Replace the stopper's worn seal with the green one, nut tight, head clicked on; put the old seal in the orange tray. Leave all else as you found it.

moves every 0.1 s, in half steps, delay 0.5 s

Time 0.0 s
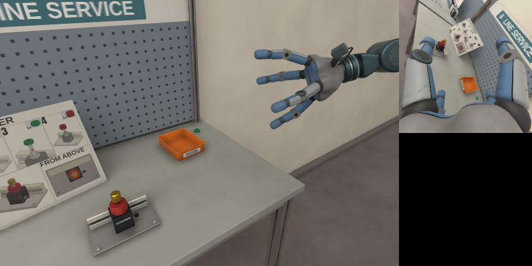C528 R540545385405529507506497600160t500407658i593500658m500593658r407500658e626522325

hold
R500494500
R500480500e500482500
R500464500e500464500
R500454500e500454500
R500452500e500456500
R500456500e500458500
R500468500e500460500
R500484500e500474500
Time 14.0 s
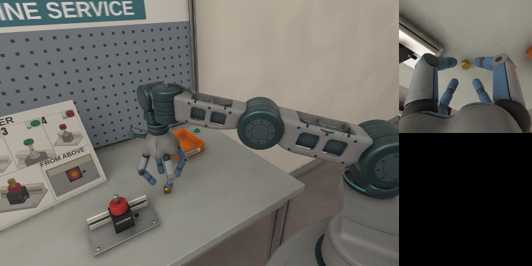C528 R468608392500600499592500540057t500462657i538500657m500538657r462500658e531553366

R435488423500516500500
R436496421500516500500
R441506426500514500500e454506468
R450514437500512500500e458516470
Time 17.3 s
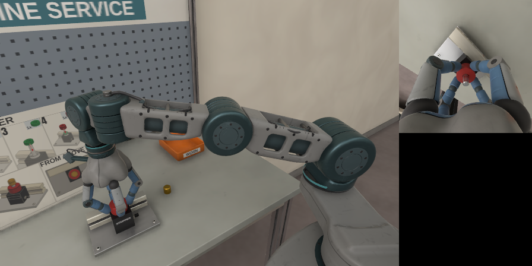C528 R442608359501600500572499570035t500475655i527500656m500528656r473500657e511552354

R499496504498388500500
R497496504498390500500
R497496506500390500500
R496496503500388500500
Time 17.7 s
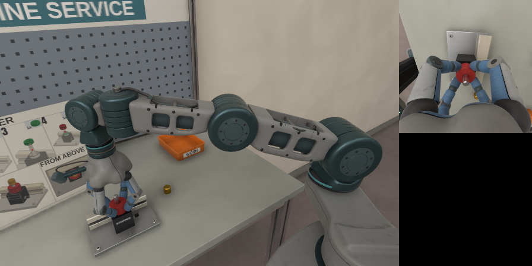C528 R443608359500600501498499600035t500475655i527500656m500528656r473500657e514550357

R498496502498388502500
R498496502498388500500
R496496501498388500500
R496496501498388500500
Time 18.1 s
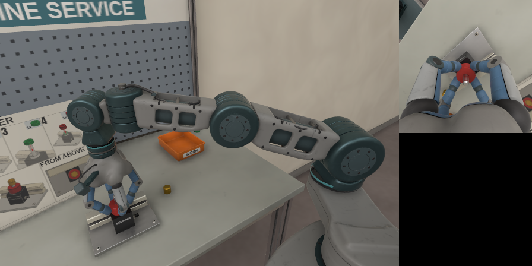C528 R443608359501600500426500567035t500474655i527500656m500528656r473500657e514554360

R496496501498390500500
R496496499500390500500
R498496500500388500500
R498496500500388500500e485496508
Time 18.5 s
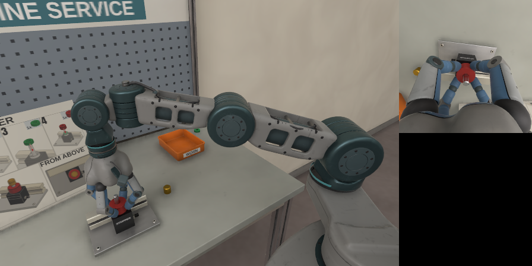C528 R443608360500600500400500491035t500474655i527500656m500528656r473500657e513552363

R498496500500388500500
R498496500500388500500
R498496500500390500500
R498496500500414500500
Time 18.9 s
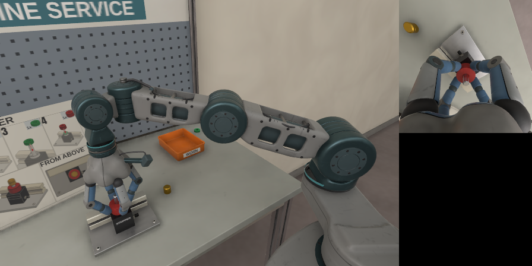C528 R443608360500600500438500421035t500474655i527500656m500528656r473500656e509552366

R498496498500456500500
hold
hold
R500498498500504500500t500519491i467500481m500466480r534500479
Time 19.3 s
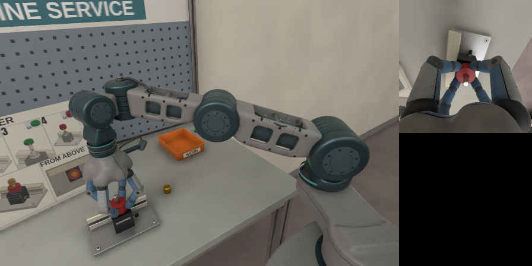C528 R443608360500600500516500401035t500475655i527500656m500528656r473500656e506552368

R500498498500508500500t500507497i488500495m500487495r513500495
R500498498500524500500t500499500i501500500m500501500r499500500
R500498498500544500500t500497500i503500500m500503500r497500500
R500500498500572500500t500495500i505500500m500505500r495500500
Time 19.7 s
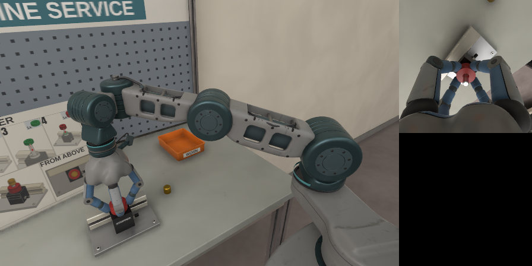C528 R442608360500600500545500410035t500474655i527500656m500528656r473500656e504552368

R502500500502594498500t500492501i507500500m500507500r491500500
R502500500502606498500t500491502i508500501
R500500500500608500500t500494502i505500501m500504501
R500500502500608502500t500498501
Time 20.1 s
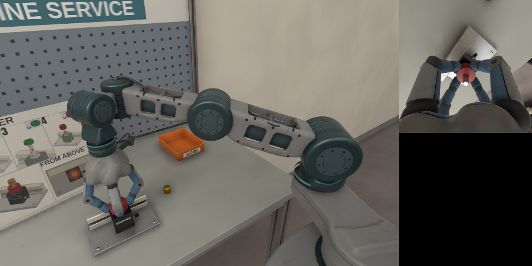C528 R442608360500600499534499406038t500473655i529500656m500530657r472500657e505552368

R502500502500606500500
R502500500500606500500
R500498500502606500500
R500498500502606500500
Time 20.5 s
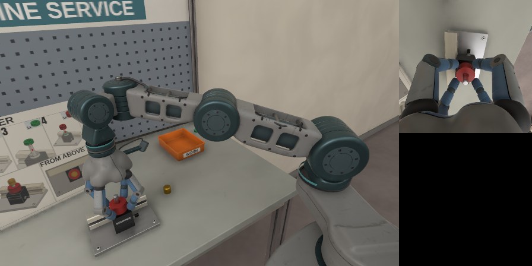C528 R443608359501600500466500406053t500464657i536500657m500536657r464500657e509551366

R500500500500606500500
R500500500500606500500
R500498500502606500500
R498498498502604500500e501512492
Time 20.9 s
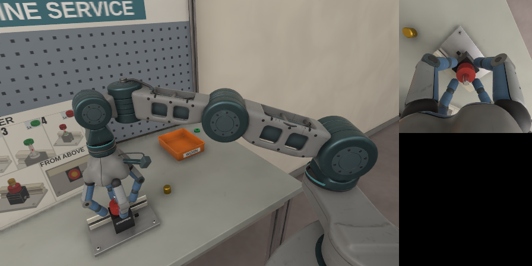C528 R443608360500600499409500459055t500463657i537500657m500537658r462500657e513551364

R498498498502602500500
R498500500500604500500e497518479
R500498498500606500500
R500502498500606500500
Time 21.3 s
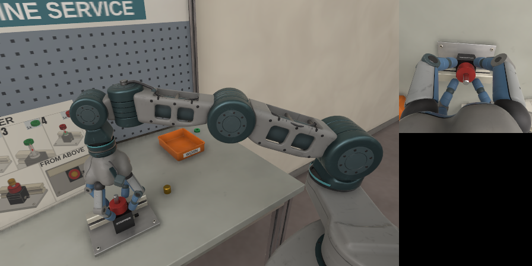C528 R443608360500600499407501536055t500463657i537500657m500537658r462500657e514549360

R500502502502606500500
R500502502502606500500
R500500500502606500500
R500500500502606498500
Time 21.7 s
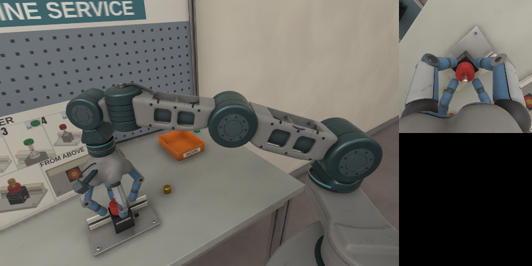C528 R443608360500600499459501591055t500463657i537500657m500537658r462500657e513554357

R500500500502606498500
R500500498502606498500
R500500500500606500500
R500500500500606500500
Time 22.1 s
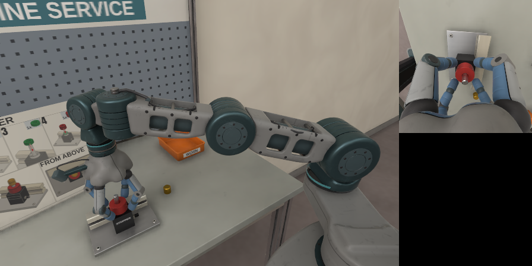C528 R443608360500600499536501593055t500463657i537500657m500537658r462500657e511553354

R500500500500602498500e481498493
R500500498502566498500
R500500500502526498500
hold
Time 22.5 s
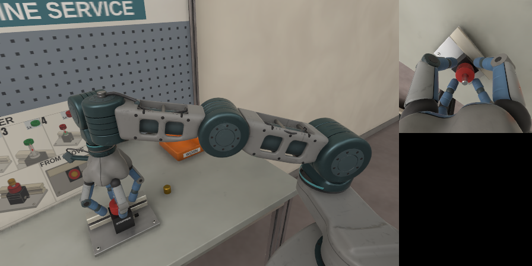C528 R443608360500600500592500540055t500463657i537500657m500537658r462500657e506552351

R500500500
Rt500504500i496500500m500495500r504500500
R502500500500496500500t500512500i488500500m500488500r511500500
R500500500500492500500m500488500
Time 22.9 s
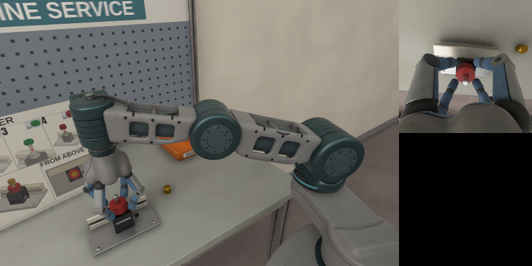C528 R443608360500600500598500482055t500463657i537500657m500537658r462500657e504552350

R500500500500480500500t500507500i490500500m500495500r511500500
R500500500500462500500t500500499r504500500
R500500500500432500500t500511495i484500493m500482492r515500493
R500500500500406500500t500523488i467500481m500464480r532500482
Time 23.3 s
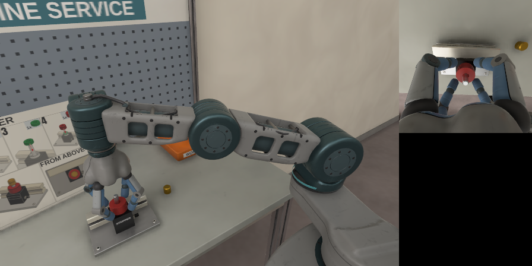C528 R443608360500600500598500481051t500465657i536500657m500535658r464500657e504552350

R500500500498394502500t500532481i454500467m500452466r545500468
R500498500498394502500i455500467
R500498500498394502500
R500498500500392500500
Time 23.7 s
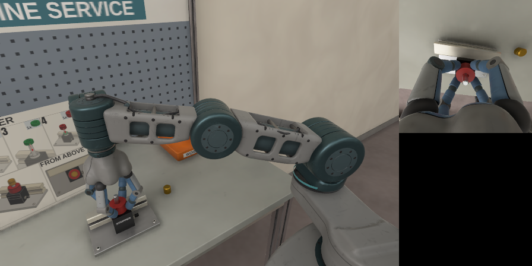C528 R443608360500600500600500503039t500472657i528500658m500530658r471500658e505551351

R502498502500392500500
R502498502498394502500
R500498502496394501500
R500498502498394500500
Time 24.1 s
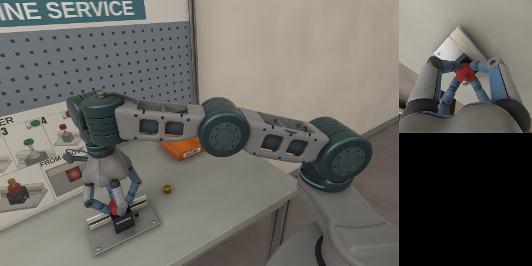C528 R443608359500600500570500571034t500474656i526500657m500527657r473500657e510552353

R500498502498394500500
R499498504498394500500
R500498502498392500500e499510508
R500498502500392500500
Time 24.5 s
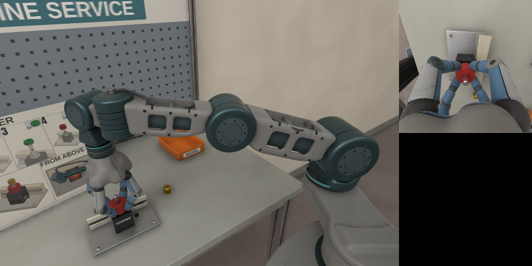C528 R443608359500600500498500600034t500474656i526500657m500527657r473500657e513552356

R498498502500394500500e497510508
R498498502500394500500
R498498502500394500500
R498498502500392500500
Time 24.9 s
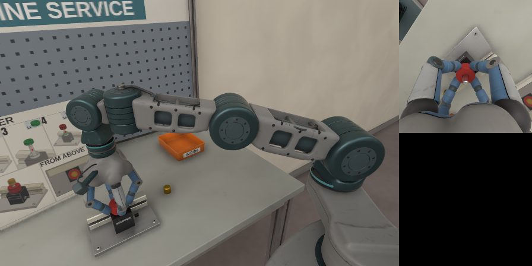C528 R443608359500600500427500569034t500474656i526500657m500527657r473500657e514551358

R498498502498392500500
R498498502498394498500
R498498500500394500500t500530483r544500468
R498498500500392500500
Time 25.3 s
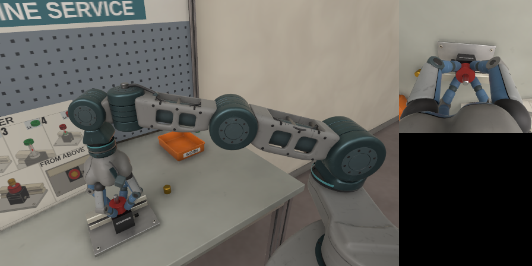C528 R443608359500600500400500496034t500474656i526500657m500527657r473500657e514553361

R498498500500392500500
R498498500500392500500
R500498500500394500500
R500498500500398500500
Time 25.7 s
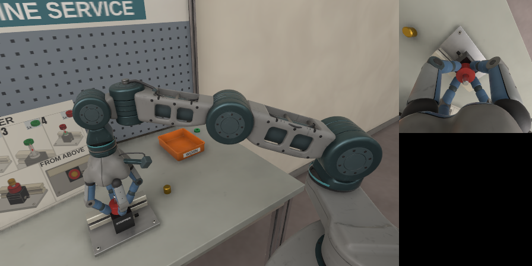C528 R443608360500600500432500426034t500474656i526500657m500527657r473500657e512552364

R500498500500432500500
hold
R500498498500496500500
hold
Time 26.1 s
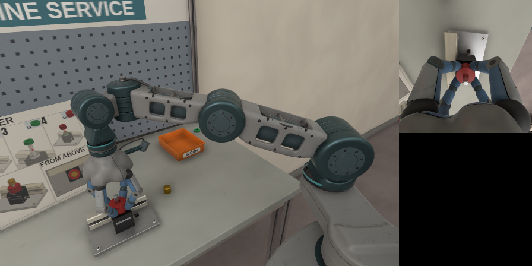C528 R443608360500600500505500400034t500474656i526500657m500527657r473500657e508552367

Rt500524487i462500475m500461475r537500476
R500498498502502500500t500510496i484500493m500484493r516500493
R500498500502506500500t500499500i501500500m500501500r499500500
R500498500500522500500t500497500i503500500m500503500r497500500
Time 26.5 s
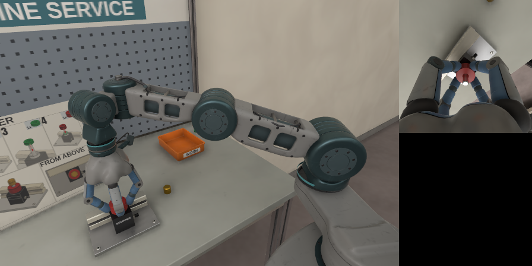C528 R443608360500600499544499410034t500474656i526500657m500527657r473500657e507551368

R500500500500540500500t500495500i504500500m500505500r495500500
R500500500500568500500t500491500i510500499m500509499r491500500
R500500500500592500500t500491501i510500500m500508500
R502498500500604500500t500495501i506500500m500505500r495500500
R502498500502608500500
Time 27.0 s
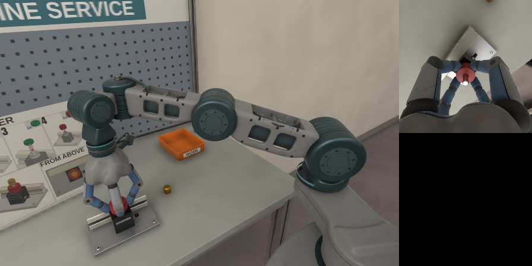C528 R443608360500600500541500409038t500472657i528500658m500529658r471500657e507551367

R500500500502608500500
R500500500500606500500
R500500500500606500500
R500498500502606500500
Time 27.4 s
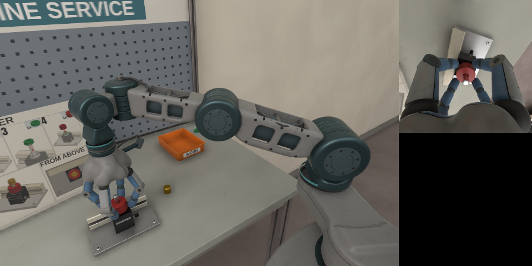C528 R443608360500600500487500401055t500463657i537500657m500537657r463500657e510551366

R500500500502606500500
R500500500500606500500
R500500500500606500500
R498498498502606500500
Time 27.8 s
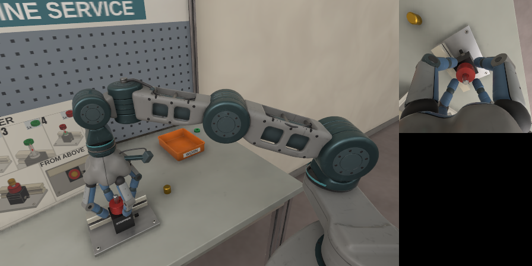C528 R443608360501600500420500440056t500463657i538500657m500537657r463500657e513551363

R500498500502606500500
R500500500500608502500
R500502502500608502500e500522500
R500502498500606500500
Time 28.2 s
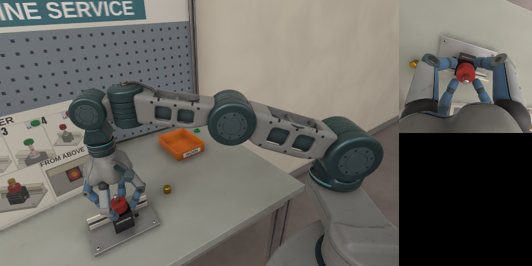C528 R443608360501600500401501515056t500463657i538500657m500537657r463500657e514548360

R500498500500606500500
R500500498500606500500
R500500500500606500500
R500500500500606498500
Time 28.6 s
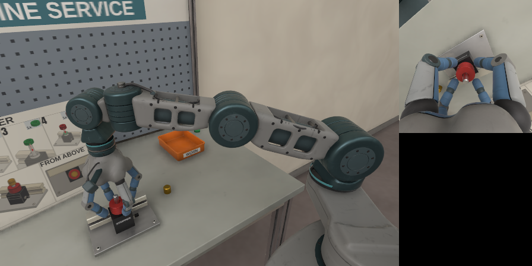C528 R443608360500600500442500581056t500463657i538500657m500537657r463500657e514553358

R500500500502606498500
R498500500502606498500
R500500500502606500500
R500502500502606500500
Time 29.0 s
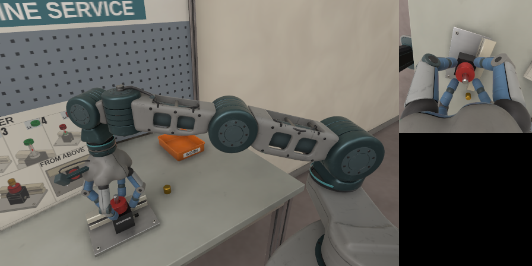C528 R443608360500600499517501599056t500463657i538500657m500537657r463500657e513553356

R500502500502606498500
R500500500500602498500
R500500500500568498500
hold
